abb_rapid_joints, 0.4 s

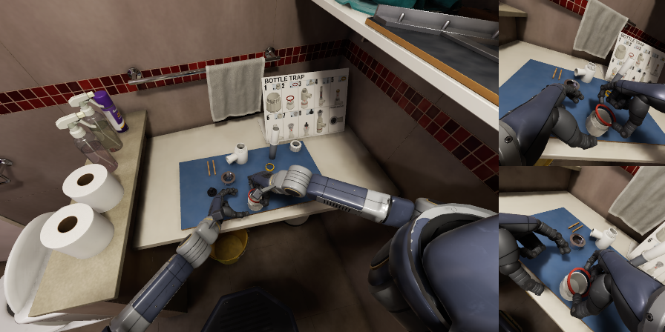R joints 65 53 -111 102 34 -46 43, 453 -132 876, -6 18 -98, 97 26 -1, 34, tips 16 13 110, 15 80 110, 6 45 64, -10 42 58, -22 41 52. L joints 81 16 -129 93 -20 -23 106, 436 -66 883, 20 -81 -55, -97 -25 0, 80, tips 15 1 124, 23 -94 126, 6 -94 125, -10 -40 66, -21 -39 60. Torso joints 666. Base. Head -14 52. Camera 106 -19 1520, 60 -15 -79, -24 -97 0
T_ROB_R: MoveAbsJ [65.4,53.3,-111.0,102.0,33.9,-45.8,43.1], vmax, fine, tool0;
T_ROB_R: g_MoveTo 34.3;
T_ROB_R: Set_thumb [15.6,13.1,109.9];
T_ROB_R: Set_index [15.4,79.8,109.9];
T_ROB_R: Set_middle [6.4,44.9,64.0];
T_ROB_R: Set_ring [-10.3,41.5,57.6];
T_ROB_R: Set_little [-21.8,41.3,52.2];
T_ROB_L: MoveAbsJ [80.6,16.2,-128.6,93.0,-20.5,-22.9,105.8], vmax, fine, tool0;
T_ROB_L: g_MoveTo 80.0;
T_ROB_L: Set_thumb [14.9,0.9,124.1];
T_ROB_L: Set_index [23.5,-93.9,125.5];
T_ROB_L: Set_middle [6.1,-94.3,125.3];
T_ROB_L: Set_ring [-9.7,-40.2,66.3];
T_ROB_L: Set_little [-21.4,-38.9,59.7];
Set_torso [665.9];
Set_base [0.0,0.0,0.0];
Set_head [-14.1,52.0];

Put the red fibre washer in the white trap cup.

T_ROB_R: MoveAbsJ [65.5,52.2,-111.5,101.1,33.1,-44.9,43.0], vmax, fine, tool0;
T_ROB_R: g_MoveTo 19.3;
T_ROB_R: Set_thumb [15.6,18.5,108.9];
T_ROB_R: Set_index [16.1,74.6,108.6];
T_ROB_R: Set_middle [6.5,44.9,63.9];
T_ROB_R: Set_ring [-10.5,41.7,57.5];
T_ROB_R: Set_little [-21.2,40.5,52.7];
T_ROB_L: Set_thumb [15.1,0.5,124.3];
T_ROB_L: Set_index [23.6,-93.8,125.5];
T_ROB_L: Set_middle [6.9,-94.4,125.3];
T_ROB_L: Set_ring [-10.2,-40.3,66.3];
T_ROB_L: Set_little [-21.0,-39.2,59.9];
Set_base [0.1,0.1,0.0];
Set_head [-13.9,52.0];
